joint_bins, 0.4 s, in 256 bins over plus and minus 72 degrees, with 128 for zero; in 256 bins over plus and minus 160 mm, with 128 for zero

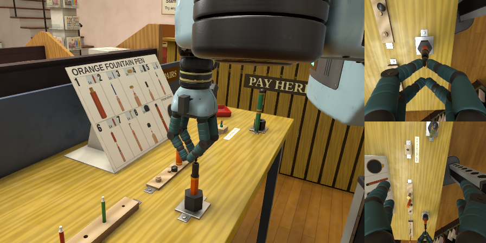R joints 45 109 -7 141 -51 102 62, 250 -298 330, 0 0 -100, -97 26 0, 112, tips 19 -66 131, 19 66 131, -19 66 131, -19 -66 131. L joints 97 43 -102 124 -89 82 -121, 364 112 148, -1 1 -100, -93 37 1, 2, tips 19 8 131, 19 -10 132, -19 -5 131, -19 7 131. Torso joints 783. Base. Camera 305 626 397, 15 -93 -34, -98 -17 4

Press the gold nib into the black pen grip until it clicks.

128 128 128 128 128 128 128 255 128 128 128 128 128 128 128 128 128 128 128 128 127 128 127 128 126 127 128 0 128 128 128 128 128 128 128 128 128 128 128 128 128 128 128 128
